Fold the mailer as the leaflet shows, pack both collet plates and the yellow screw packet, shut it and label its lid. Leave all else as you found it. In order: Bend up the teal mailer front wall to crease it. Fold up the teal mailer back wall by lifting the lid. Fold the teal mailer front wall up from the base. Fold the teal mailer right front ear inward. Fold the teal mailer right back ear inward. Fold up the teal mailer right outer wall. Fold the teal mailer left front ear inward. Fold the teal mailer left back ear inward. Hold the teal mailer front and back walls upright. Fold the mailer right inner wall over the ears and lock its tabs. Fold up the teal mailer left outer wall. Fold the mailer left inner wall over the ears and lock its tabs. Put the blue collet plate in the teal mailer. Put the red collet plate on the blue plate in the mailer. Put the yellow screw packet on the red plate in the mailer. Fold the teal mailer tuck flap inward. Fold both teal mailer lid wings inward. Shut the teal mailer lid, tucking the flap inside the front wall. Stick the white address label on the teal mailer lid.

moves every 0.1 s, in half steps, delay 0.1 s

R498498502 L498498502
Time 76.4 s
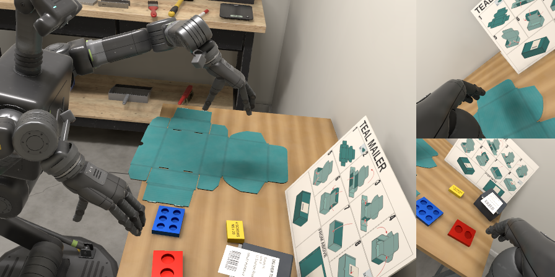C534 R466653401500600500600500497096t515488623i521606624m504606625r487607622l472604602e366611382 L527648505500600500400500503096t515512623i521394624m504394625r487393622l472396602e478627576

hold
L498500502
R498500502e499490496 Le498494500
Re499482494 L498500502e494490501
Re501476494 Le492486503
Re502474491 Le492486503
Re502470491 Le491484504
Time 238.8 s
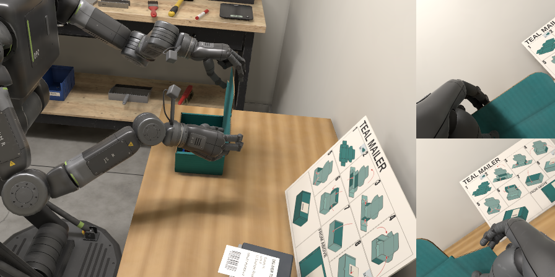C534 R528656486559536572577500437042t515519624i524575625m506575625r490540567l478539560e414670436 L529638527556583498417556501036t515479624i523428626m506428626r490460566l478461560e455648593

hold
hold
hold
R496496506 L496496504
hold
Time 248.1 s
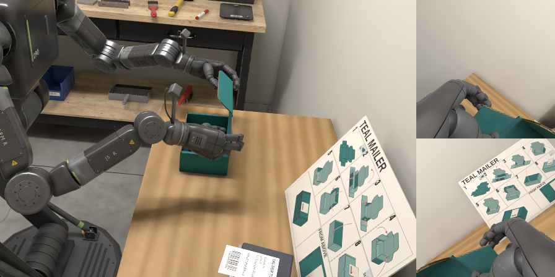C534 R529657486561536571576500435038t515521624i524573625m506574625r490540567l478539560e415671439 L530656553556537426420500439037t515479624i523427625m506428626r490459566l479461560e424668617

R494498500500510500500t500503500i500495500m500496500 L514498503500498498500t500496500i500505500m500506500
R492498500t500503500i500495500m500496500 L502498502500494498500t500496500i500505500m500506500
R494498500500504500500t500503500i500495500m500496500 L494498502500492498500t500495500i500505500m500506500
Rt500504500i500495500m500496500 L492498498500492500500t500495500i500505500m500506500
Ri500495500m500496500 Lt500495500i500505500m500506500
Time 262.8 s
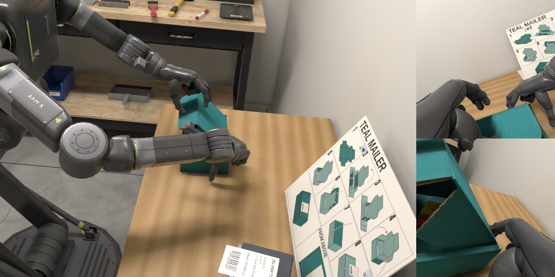C534 R528688495494596527558481579096t515488623i524605624m507607626r490540566l478539559e447638435 L504657516540588475408537485052t514487624i523420625m507421625r490460566l479461560e450654598

L510534502
L514532501t501500500
L516532501t501498500
L520528503t501497501
L522528503
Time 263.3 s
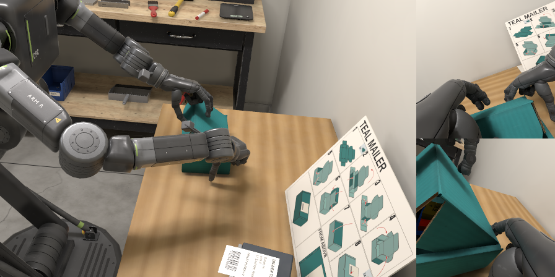C534 R528687495494596527558481579096t515488623i523606624m507607626r490540566l478539559e447638435 L506664516539588475408537485054t515489624i523420625m507421625r490460566l479461560e448656598

L518518503t500495501
hold
Ri501500500 Lt500493500
Lt500492500
Lt500492500r500499500
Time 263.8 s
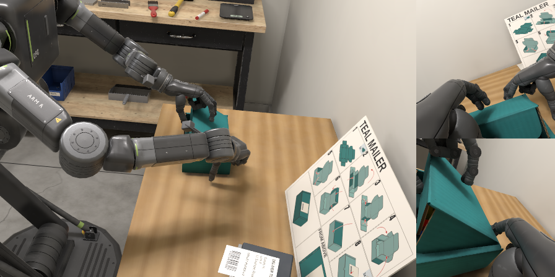C534 R528687495494596527558481579096t515488623i523606624m507607626r490540566l478539559e447638435 L509666516539588475408537485054t515489625i523420625m507421625r490460566l479461560e447657599

Lt500491500
Ri502499500
hold
L500502502t500492499
L492516502t500492499e496504506
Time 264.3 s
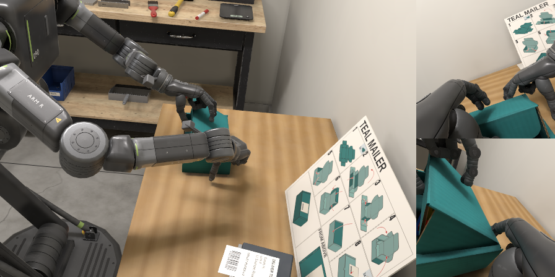C534 R528687495494596527559481579096t515488623i523605625m507607626r490540566l478539559e447638435 L509667516539588475408537485052t515487625i523420625m507421625r490459566l479461560e447657599

R496500500 L482526501t500492499
L472526501r500501500
L464516502
Ri501503499 L456510500
Ri501504499 L456512500r500501500
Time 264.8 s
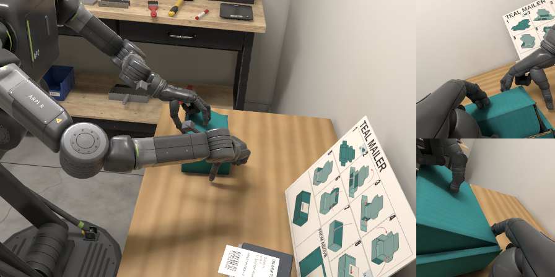C534 R528688495494596527558481579096t515488623i524602625m507607626r490540566l478539559e447638435 L503671516540588475408537485050t515482624i523420625m507416626r490460566l479461560e444660600

Ri500504499 L464522500m499506500
Ri499502499 L474532501t500499500m499508499
L486540501t500504500m499510499e486510509
L494540500t500506501m499510499
L500534500t499508501m499510499
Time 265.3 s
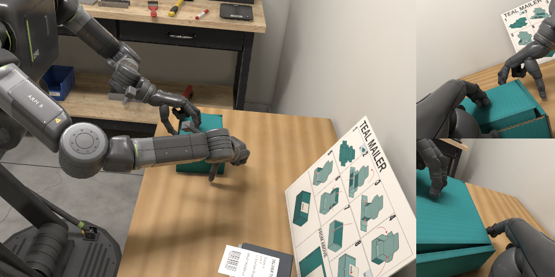C534 R528688495494596527558481579096t515488623i523602625m507607626r490540566l478539559e447638435 L498678516541588475409538485049t515482624i523420625m507418625r490460566l479461560e441663601

Lm499509499
Lt500501500
L496506500
hold
Lm499507500
hold
hold
hold
Lm499507499
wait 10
Lm499506499
hold
hold
hold
hold
hold
hold
hold
Lm499507500
hold
Rt500502501i500501500m500499500 Lm499506500
R505478488500498498500t500512502i500496500m500494500 L496506502502502502500t500494500i500506501m500508500
R514446467500498496500t500518502i500490500m500488500 L498508502506504500500t500488500i500511501m500512500
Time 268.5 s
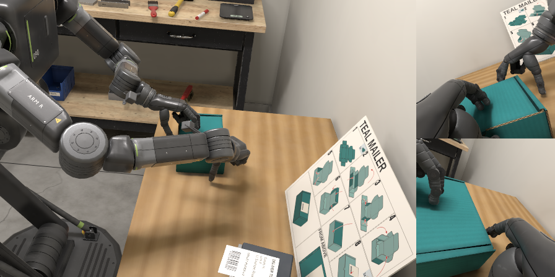C534 R528688495494596527558481579096t515488623i523603625m507606625r490540566l478539559e447638435 L498679516541588475409539485051t515486625i523420625m506420625r490460566l479461560e440663601

R511418435499508488500t500515501i500489500m500489500 L496488502508504500500t500488500i500512500m500513500
R490410410501522480500t500510500i500490500m500489500e443472399 L492460500t500494499i500501499m500504498l500500499
R469418391503540470500t500510500i500489500m500488500e403476367 L496438504504506502500r500499498
R454428384506550464500t500513500i500489500m500488500e377476364 L500430510506518502500t501490498i500502499m500504498l500499498
R450438388506554462500t500511500i500490500m500488500 L507450522510528503500i500506500m500506500r500499498
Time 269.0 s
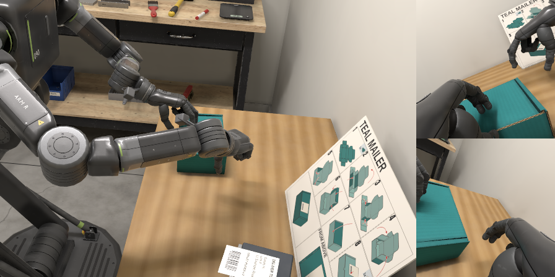C534 R528670476513595527567471569062t515510625i523585626m507588626r490540566l478539559e432632413 L498672517541589478409539491035t515476624i523427625m506426624r490460565l479461559e444659602

R460454416507542470500t500510500i500489500m500488500 L507472524508526504500t500502500i500499500m500499501r500500502l500500501
R478474461t500508500i500489500m500488500 L507490516504516502500t499502501i500501501m500500501
R494492492t500506499i500496499m500496499 L502498508t500495499i500503499m500503499r500500501l500500501
Rt500499500i500498500m500499500 Lt502476493i499513497m499513496r500500497l501500498
Rt500501500i500499500m500499500 Lt500501500i500502500m500502500r500501500l501500500
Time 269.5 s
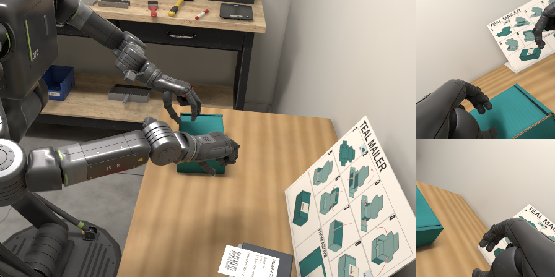C534 R522663462535590525575457551034t515523624i523572625m507573625r490540566l478539559e419629402 L499667520536590476408538506023t515470623i523433625m506432624r490460566l478461559e445655608

Rt501516496i499490498m499490498r500500498l501500499 Lt500496499i500502500m500502500r500501500l501500500
Rt500502500i500498500m500498500r499500500l501500500 Lt499514504i501495502m500495503r500500502l500500501
R494492492500504496500t500505499i500497499m500498499r499500500 L498496506500504500500l500500501
R485482473502514490500t499493501i501503501m500502501r500500501l500500501 L501496512502510502500m500498501
R473476449503524482500t500496501 L505494518506518504500
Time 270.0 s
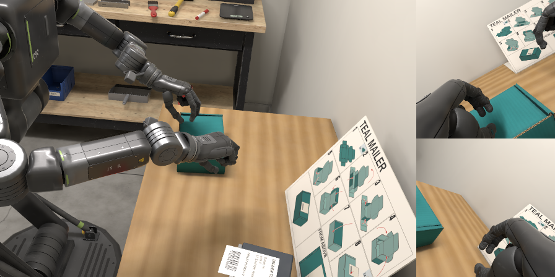C534 R522662461536590524575456550025t515528624i523568625m506570625r490540566l479539559e417628401 L499667520535590476408538507023t515471624i524434625m506433625r490460566l479461559e445654610

R465474432505534476500e418510470 L507494520508524504500
R462478424505538472500e409532478 L509494522508528504500
R464486422505538472500e408554493 L511494521508528504500
R468496423503536472500e414568508 L511494523508528504500
R470502425503536472500e415586526 L511494521508526502500
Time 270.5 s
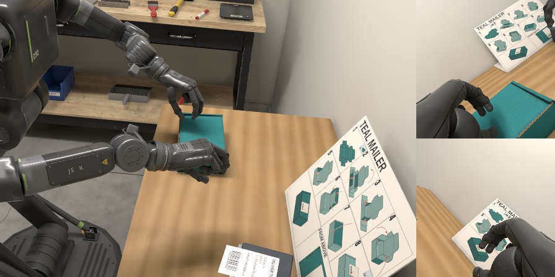C534 R515657444559580514575440527030t515524625i524569625m506570625r490540566l479539560e397635397 L501666524528593476410534528025t515473624i524434625m506433625r490460566l479461560e446647619

R468512415505542470500 L513496523510528504500
R461520398506550466500 L515496525512534505500
R458534382506556464500 L517494529514540505500
R464544380504556464500 L518494531514540505500
R487556397503546470500 L518494531514540505500
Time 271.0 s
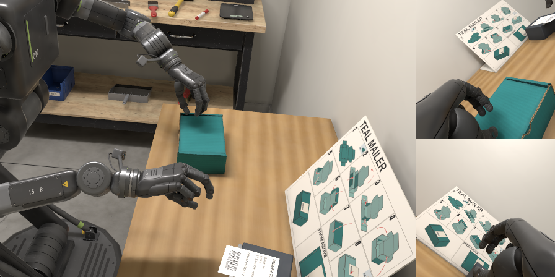C534 R508660420579561492561421499030t515524625i524569625m506570625r490540566l479539560e378666419 L504665530518596479420527554025t515473624i524434625m506433625r490460566l479461560e448636627

R514566421503534478500 L518494531514540505500
R542566450501520488500 L517494529514540505500
R559564471 L519494529514540505500
R549546486 L517494527514540505500
R526524497 L515494527514542505500
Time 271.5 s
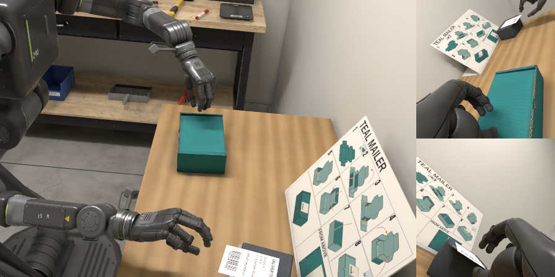C534 R513673405583550476548413487030t515524625i524569625m506570625r490540566l479539560e386678437 L508664536509599486439517577025t515473624i524434625m506433625r490460566l479461560e450627630

L513494527512542505500
L513492527512542505500
L513494527514540505500
L515494527514540503500
L513494521510532503500
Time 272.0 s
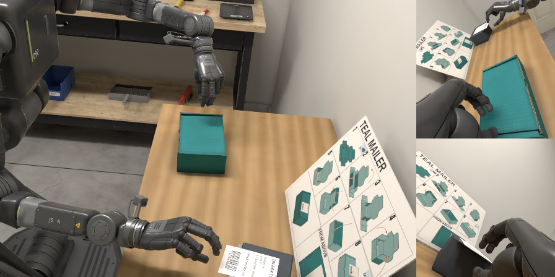C534 R516676404583550476548413487030t515524625i524569625m506570625r490540566l479539560e390678439 L512664544501600496470504595025t515473624i524434625m506433625r490460566l479461560e455622625

L507496512506518502500
hold
hold
hold
hold
